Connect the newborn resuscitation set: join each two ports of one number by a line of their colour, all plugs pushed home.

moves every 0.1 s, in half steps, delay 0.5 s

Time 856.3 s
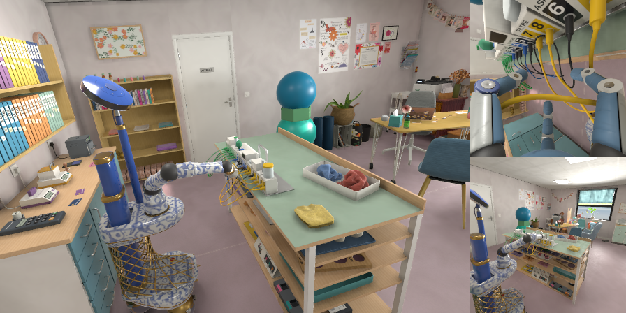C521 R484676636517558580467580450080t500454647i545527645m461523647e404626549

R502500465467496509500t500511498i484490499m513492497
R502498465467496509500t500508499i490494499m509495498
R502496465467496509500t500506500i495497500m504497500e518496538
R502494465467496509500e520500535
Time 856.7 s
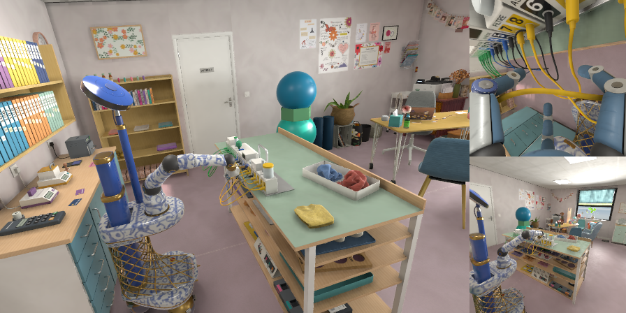C521 R485678630510575566463564432088t500452647i552530645m458524647e405618558

R502494465467496509500
R499496468469496509500t500502501m500500501
R495498470471496509500
R493502471475496506500i501501501
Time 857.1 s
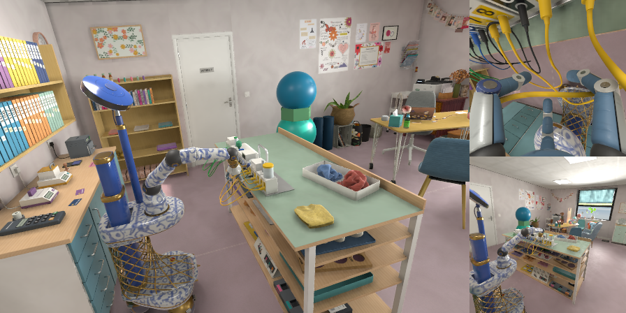C521 R485679623503587549462546420061t500462645i537521645m470517645e408615567

R494502475477496506500t500501500i500501501
R492502477479498506500
R493504483483498505500
R496502488490498504500
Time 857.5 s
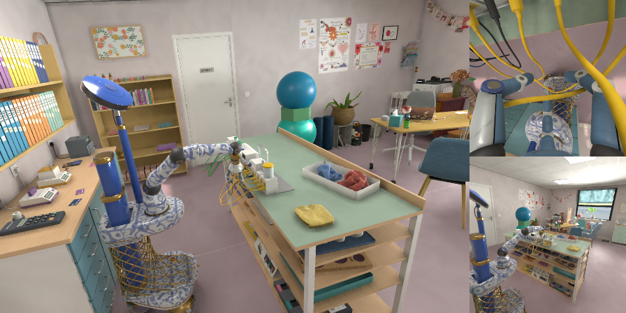C521 R485679613494597524462520410054t500466646i534519646m472515645e412615574

R499500496
hold
hold
hold
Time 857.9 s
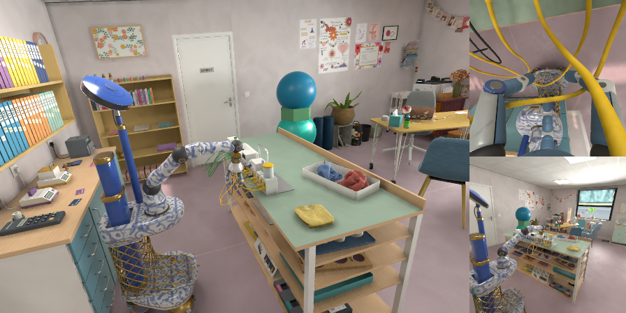C521 R484679607489599509464504407053t500468646i534519647m472516646e414615579

R501496492500484498500
R500494486501466496500t500499500m499501501
R503492481503454495500t500496500i499500500m497502501e495502483
R507492479503446495500t500495500i499499500m496503500e499506480
R508492476503438495500t500496500i499499500e499506482
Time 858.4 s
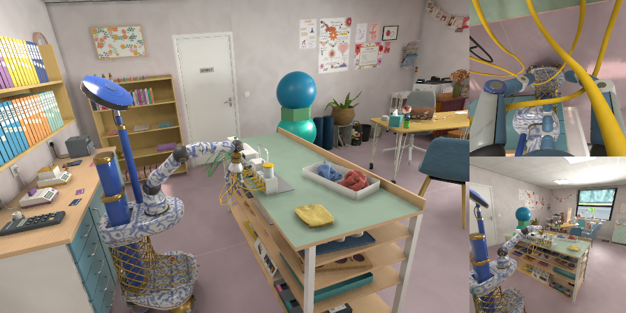C521 R483680605487599503465498407053t500468646i535519647m472516646e414615580

R511490478503434495500t500497500e499506484
R515490479503432495500i499500500m499501500e504510485
R519490483503430495500
R522490488505430495500
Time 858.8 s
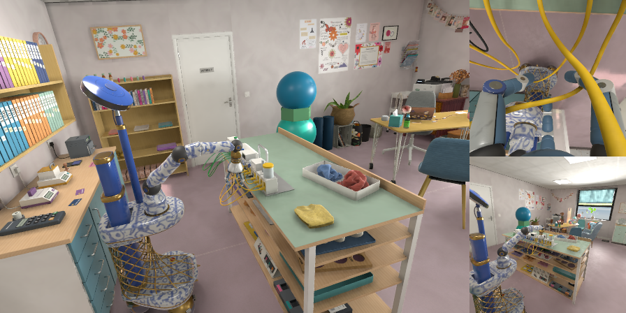C521 R483679603489599501486499401055t500466646i534520647m471516647e413615578

R523490492505432493500
R523494494503436493500t500501500
R522496498503442495500e515520495
R521498503504450497500
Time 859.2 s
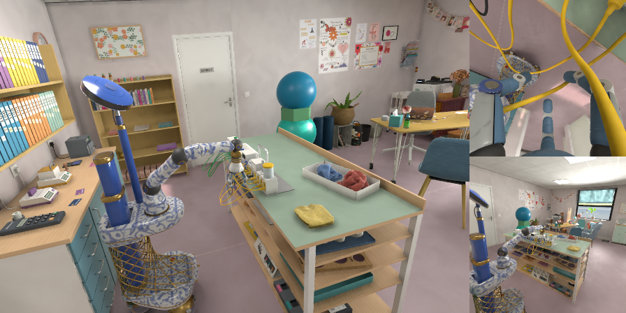C521 R486677598492600499534502406060t500461646i533519647m468519646e414617575

R518500501501460496500t500501501
R511500502502476498500
hold
hold
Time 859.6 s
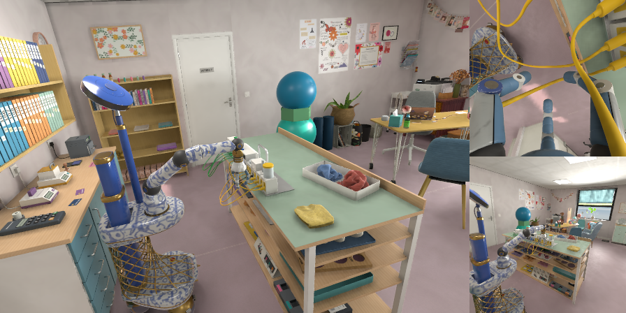C521 R491675596497600500572502431060t500461646i532519647m468519646e416620573

hold
Rt500500499
R502500498500500498500
R504500497496500490500
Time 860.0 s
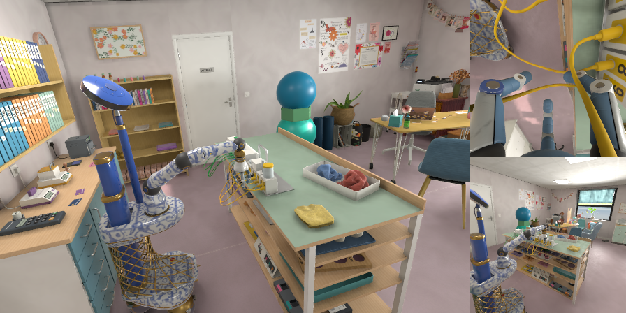C521 R495675596500600501592501461059t500462647i532519647m468519646e418623573

R507500495495500483500
R511500492496500476500
R514500489495500470500
R514498489492500467500e455468475
R514494489492498465500
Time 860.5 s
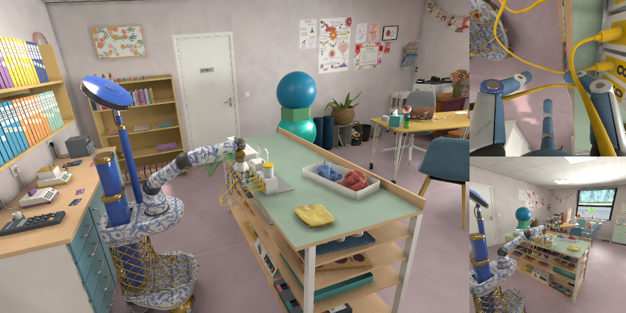C521 R495675596500600501592500461059t500463647i532519647m468519646e418623573

R520490487488486465500
R524486486482474464500
R526482486476468463500
R526476486470464464500
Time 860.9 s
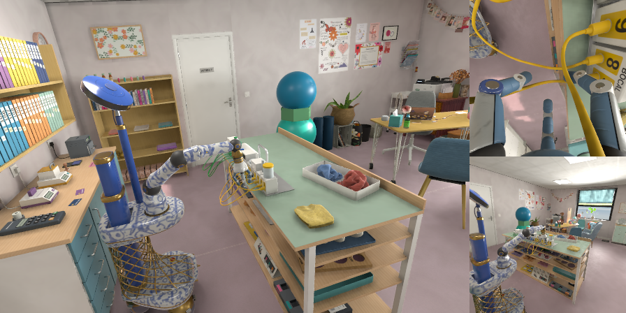C521 R498675594517598497590483461059t500462646i532519647m468519646e411617569

R524472488464460465500e466476502
R523470490458460466500e466476506
R519468493452462467500e468472517
R514466498448462470500
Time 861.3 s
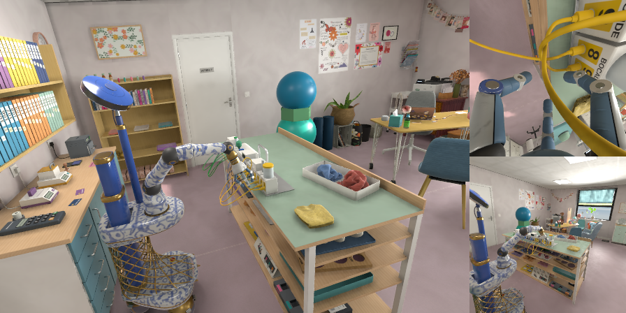C521 R503674592543590491586456473059t500462646i532519647m468519646e402611566

R510466500445464473500
R506470501441468475500
R503474506440472480500e490490512
R501476508439474484500e496498503
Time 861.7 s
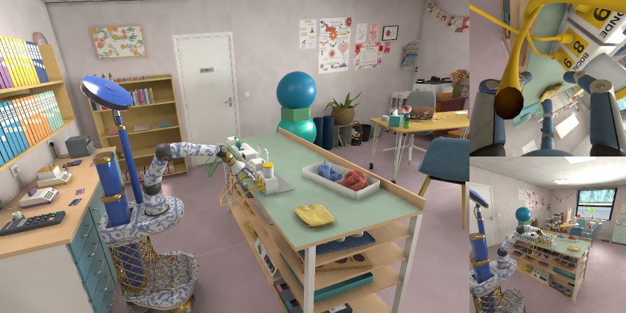C521 R509668589568572485573433512059t500462646i532519647m468519646e395605567

R499482508439476486500
R500490510441480489500
R502500510445482499500
R505510507448484506500
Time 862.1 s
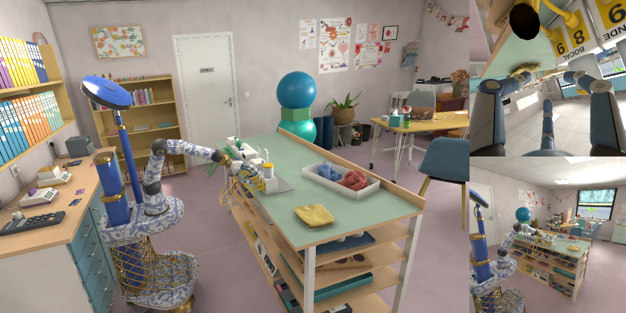C521 R512661588585549481550435557059t500462646i532519647m468519646e389599573

R505514507455486507500
R505516507459488509500
R503514506463490508500
R501512504471492507500
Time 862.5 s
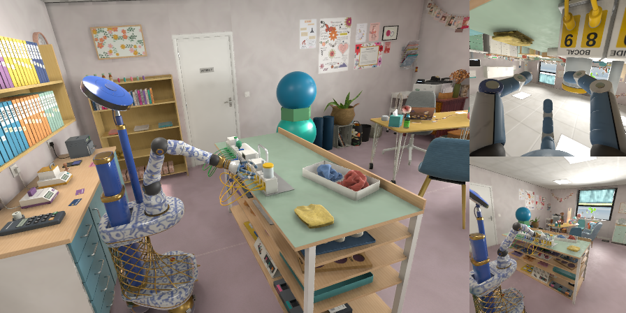C521 R512656590593530480531465588059t500462646i532519647m468519646e389599574

R500506502485496505500
hold
R500500500500500500500
R500500500
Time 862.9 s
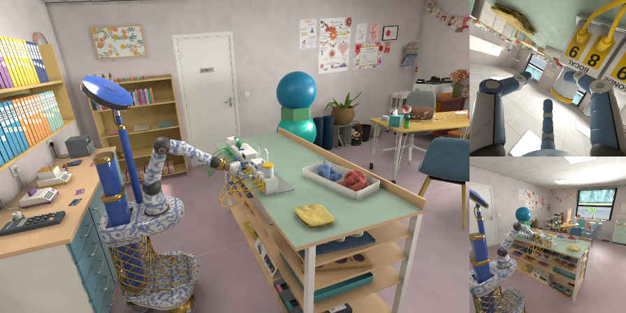C521 R514659592594528480520500598059t500462646i532519647m468519646e391599577

hold
hold
hold
hold
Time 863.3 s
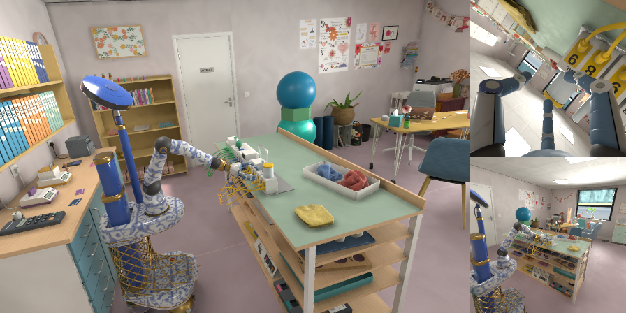C521 R514661593594528480516514598059t500462646i532519647m468519646e392599578

hold
hold
hold
hold
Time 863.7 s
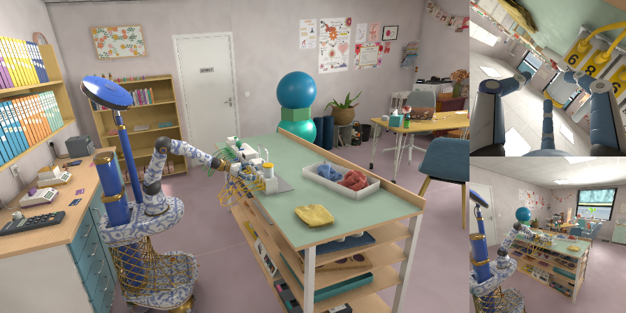C521 R514661593594528480516514598059t500462646i532519647m468519646e393599578

hold
hold
hold
hold
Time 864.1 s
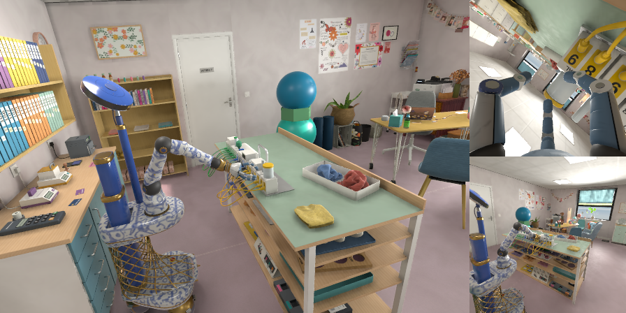C521 R514661593594528480516514598059t500462646i532519647m468519646e393599578

hold
R487478492t500496500i503502500m496502500
R473454482t500491500i508505500m492504500
R457432475t500486500i513507500m487507500
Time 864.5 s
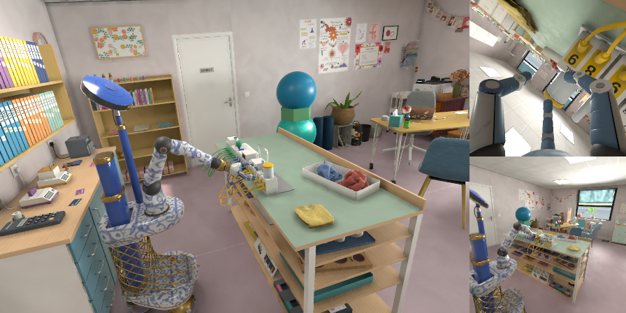C521 R514661593594528480516514598059t500462646i532519647m468519646e392599578

R452422469
R448416470i506503500
R453418471
R462434476
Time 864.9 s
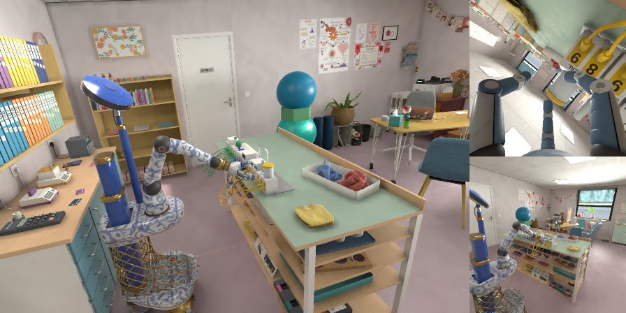C521 R513659592594528480516514598060t500462646i533519647m467519646e390598579

R472454480
R486476488
R495492497
hold
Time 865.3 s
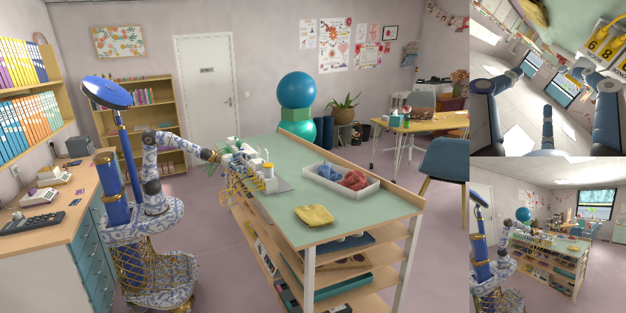C521 R501641585594529480516515598088t500448646i545526647m455526646e372590590

hold
hold
hold
hold
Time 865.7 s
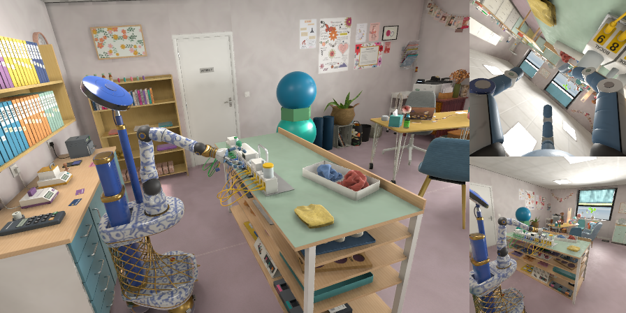C521 R497633582594529480516515598088t500448646i545526647m455526646e362588601

hold
hold
hold
hold
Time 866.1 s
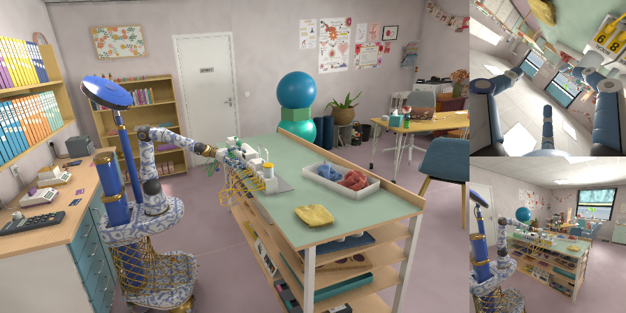C521 R497633582594529480517515598088t500448646i545526647m455526646e362587601

hold
hold
hold
hold
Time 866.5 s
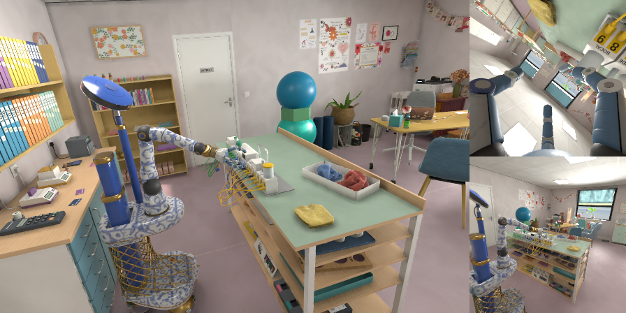C521 R497633582594529480517515598088t500448646i545526647m455526646e362587601

done
